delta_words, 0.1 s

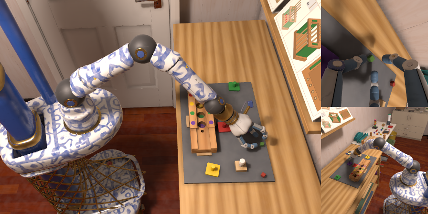R 326 1040 623, 71 67 -19, 10 -37 -93, 36, tips 0 -26 146, 23 13 146, -23 13 146. Base. Camera 1093, -5 79 61, 100 6 0

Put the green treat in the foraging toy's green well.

R right 14 down 12 near 3 tipaway 0 close 6t500502500i497499500m503499500 B500500500
